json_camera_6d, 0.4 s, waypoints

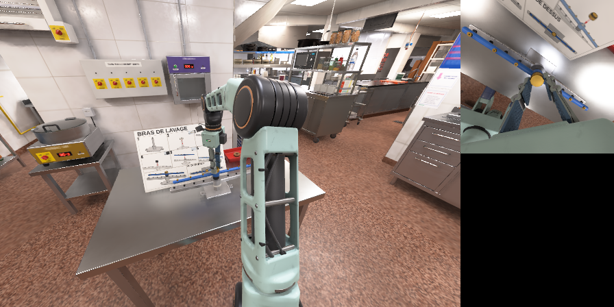R -65 61 695, 1 86 50, 34 -48 81, 31. Base. Camera 552, 0 -86 -51
{"arm": {"position": [-0.065, 0.061, 0.695], "rotation": [-0.940, -0.166, 0.297, 0.340, -0.475, 0.811], "gripper": 0.031}, "base": [0.000, 0.000, 0.000]}

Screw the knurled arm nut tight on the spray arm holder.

{"arm": {"position": [-0.066, 0.057, 0.694], "rotation": [-0.940, -0.166, 0.298, 0.341, -0.475, 0.811], "gripper": 0.071}, "base": [0.000, 0.000, 0.000]}
